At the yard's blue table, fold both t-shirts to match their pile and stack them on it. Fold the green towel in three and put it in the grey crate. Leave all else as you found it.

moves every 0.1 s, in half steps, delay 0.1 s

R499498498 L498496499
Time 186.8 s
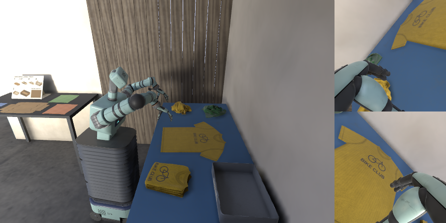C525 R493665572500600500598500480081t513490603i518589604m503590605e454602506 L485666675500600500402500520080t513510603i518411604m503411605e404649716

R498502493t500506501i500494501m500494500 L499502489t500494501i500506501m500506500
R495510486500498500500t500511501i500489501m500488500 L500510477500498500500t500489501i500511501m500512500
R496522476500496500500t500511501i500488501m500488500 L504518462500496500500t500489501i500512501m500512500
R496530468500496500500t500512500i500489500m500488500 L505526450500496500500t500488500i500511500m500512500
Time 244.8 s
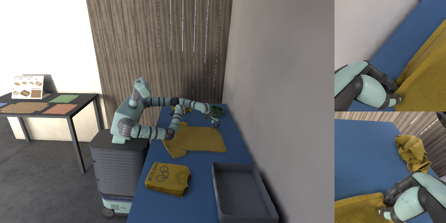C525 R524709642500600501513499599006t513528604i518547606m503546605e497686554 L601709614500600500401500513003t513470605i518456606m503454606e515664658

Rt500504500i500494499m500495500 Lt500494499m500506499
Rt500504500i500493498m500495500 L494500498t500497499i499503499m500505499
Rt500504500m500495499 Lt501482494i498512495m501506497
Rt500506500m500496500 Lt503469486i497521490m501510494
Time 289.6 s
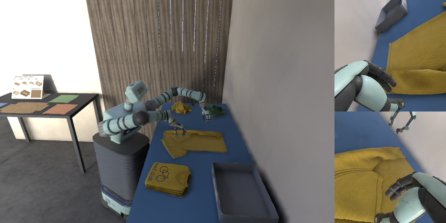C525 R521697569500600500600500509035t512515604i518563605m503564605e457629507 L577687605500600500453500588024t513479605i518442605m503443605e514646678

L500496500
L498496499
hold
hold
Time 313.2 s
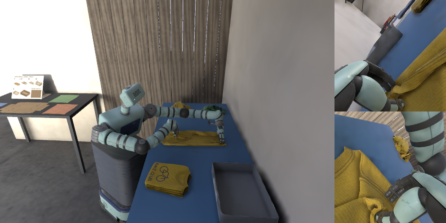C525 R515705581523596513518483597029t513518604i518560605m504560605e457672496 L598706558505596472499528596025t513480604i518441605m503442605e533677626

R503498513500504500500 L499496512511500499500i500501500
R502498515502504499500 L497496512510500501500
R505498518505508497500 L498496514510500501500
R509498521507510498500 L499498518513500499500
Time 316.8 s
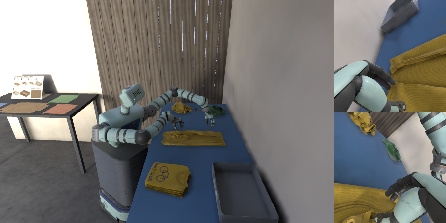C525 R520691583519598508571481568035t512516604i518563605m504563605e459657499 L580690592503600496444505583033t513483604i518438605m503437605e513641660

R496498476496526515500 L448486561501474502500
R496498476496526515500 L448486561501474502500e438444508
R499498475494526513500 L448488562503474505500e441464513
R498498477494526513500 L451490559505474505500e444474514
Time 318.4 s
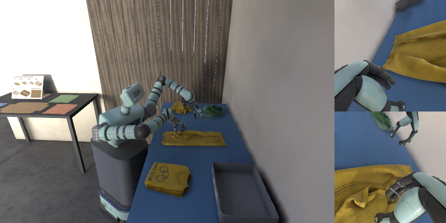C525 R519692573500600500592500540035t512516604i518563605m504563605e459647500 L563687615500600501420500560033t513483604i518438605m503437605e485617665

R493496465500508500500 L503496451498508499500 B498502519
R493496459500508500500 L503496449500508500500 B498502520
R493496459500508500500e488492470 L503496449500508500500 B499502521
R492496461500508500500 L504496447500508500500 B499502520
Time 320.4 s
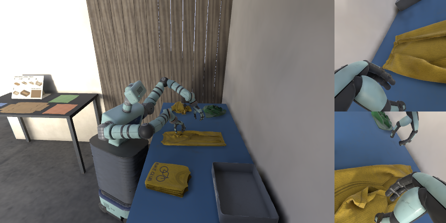C525 R520692573500600500592500540035t512516604i518563605m504563605e465644496 L563687615500600500420500560033t513483604i518438605m503437605e491622675

Re490492508 Le526528526
Re489488509 Le525550536
Re489488509 Le523570537
Re489486511 Le517566528
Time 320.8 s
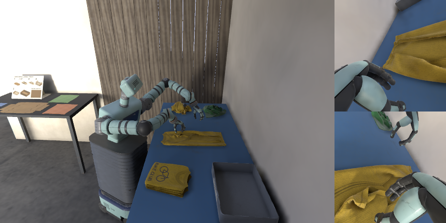C525 R520692573500600500592500540035t512516604i518563605m504563605e462641498 L563687615500600500420500560033t513483604i518438605m503437605e495626681

R498498499e489488509 L496496501e510548515
R496496499e492490508 Le509530506
Re494492507 L496496499e506518502
R496494499e496496505 L496494499e504512501
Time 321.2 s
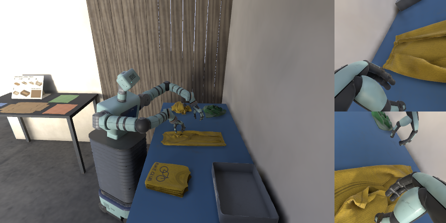C525 R520692573500600500592500540035t512516604i518563605m504563605e460637500 L563687615499600500420500560033t513483604i518438605m503437605e497635685

Re499500504
R499496498
hold
hold
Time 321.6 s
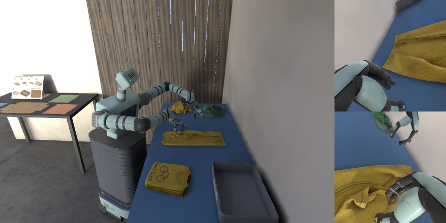C525 R520692573500600501592500540035t512516604i518563605m504563605e459636500 L563687615500600500420499560033t513483604i518438605m503437605e497636685

hold
hold
R497496497 L497496497 B500500501
R496496493500502500500 L498496491 B500500503
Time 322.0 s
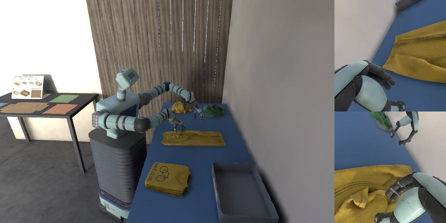C525 R520692573500600501592500540035t512516604i518563605m504563605e459636500 L563687615500600500420500560033t513483604i518438605m503437605e497635685

R497496489 L500496485500502500500 B500501505
R495496486500502500500 L500496484500504500500 B499501507
R494496484500504500500 L501496480500504500500 B499501509
R493496479500504500500 L499494473501504498500 B499501511
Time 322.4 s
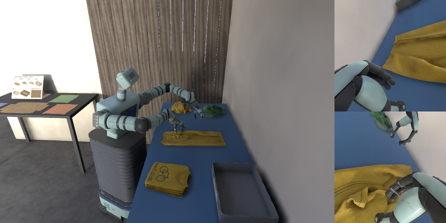C525 R520692573500600501592500540035t512516604i518563605m504563605e460636500 L563687615499600500420499560033t513483604i518438605m503437605e497639686

R495496474500506500500 L501494467501506498500 B499501513
R495496472500506500500 L502496463500506500500 B499501514
R494496469500506500500 L503496459500506500500 B499502515
R492498467500506500500 L504496455500506500500 B499502517
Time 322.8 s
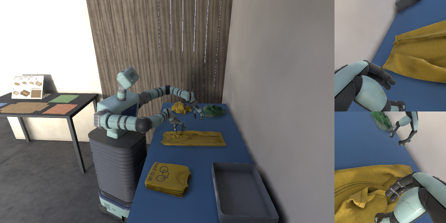C525 R520692573500600501592500539035t512516604i518563605m504563605e462636499 L563687615500600501420499560033t513483604i518438605m503437605e498645686

R493498463500508500500 L504496454498506499500 B499502519
R492496461500508500500 L503496449499508498500 B498502520
R493496459500508500500 L504494447501508498500 B498502521
R491496458500508500500 L505494445500508500500 B498502522
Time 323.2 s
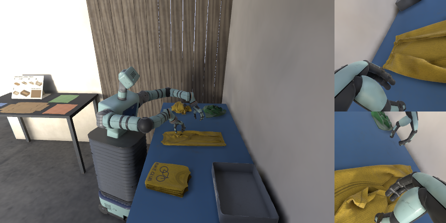C525 R520692573500600501592500540035t512516604i518563605m504563605e464635498 L563687615500600500420500560033t513483604i518438605m503437605e498650687

R491496456500508500500 L505496443500510500500 B499502522
R494496455498510499500 L506496441500510500500 B499502522
R494496455500510500500 L506496439500510500500 B498503523
R492496454500508500500 L504496439501508498500 B498503524
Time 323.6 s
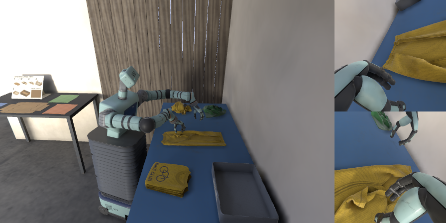C525 R520692573500600501592500539035t512516604i518563605m504563605e467634496 L563687615499600501420499560033t513483604i518438605m503437605e499655686

R489496456500510500500 L504494441499508498500 B498502524
R492496454500510500500 L504496441498510499500 B498502523
R492498452500508500500 L504496439500510500500 B498502523
R494498455500508500500 L506496441501508498500 B498502523
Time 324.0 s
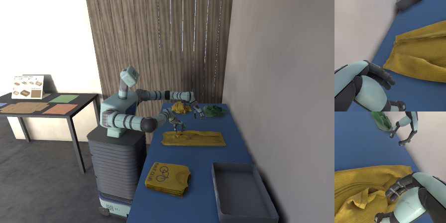C525 R520692573500600501592499540035t512516604i518563605m504563605e470634495 L563687615499600500420499560033t513483604i518438605m503437605e498658685

R493498457500510500500 L507496444501508498500 B499502523
R493496459498510499500 L504496447500508500500 B499503521
R494496461498508499500 L504496447498508499500 B498502520
R493496463500506500500 L505496452498508499500 B498502519
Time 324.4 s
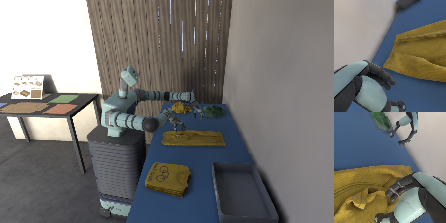C525 R520692573501600501592499540035t512516604i518563605m504563605e472633495 L563687616499600501419499559033t513483604i518438605m503437605e497659683

R492496462500506500500e484494475 L502494453501508498500 B499502519
R493498465500508500500e486490482 L502496455501506498500 B499502517
R496498470499506502500e488496482 L504498462500506500500 B499501515
R495496474500504500500 L503496466500506500500 B499501514
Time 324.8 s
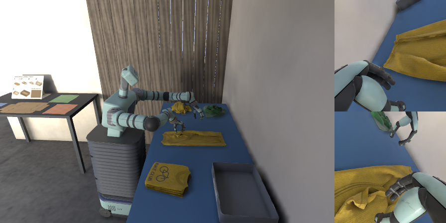C525 R520692573501600501592499540035t512516604i518563605m504563605e474632495 L563687616500600500419500559033t513483604i518438605m503437605e495660682

R494496478500504500500 L502496469500504500500 B499501512
R497496481500504500500 L501494473500504500500 B499501510
R496498484500504500500 L499496479 B499501508
R495498488500504500500 L498498485501502498500 B500501507
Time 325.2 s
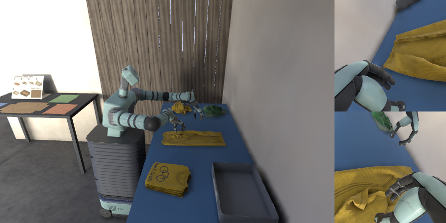C525 R520692573500600501591499540035t512516604i518563605m504563605e475631494 L563687616499600500419499559033t513483604i518438605m503437605e494660681

R496496491 L499496489 B500501505
L500496494
R499498498
hold
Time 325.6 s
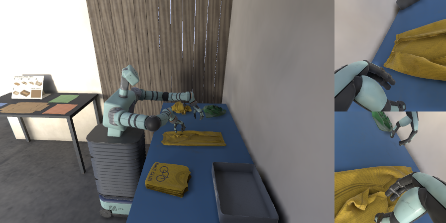C525 R520692574500600501592500540035t512516604i518563605m504563605e476631494 L563687616500600501419499559033t513483604i518438605m503437605e494660681

hold
hold
R497506495500508500500
R496516491500516500500
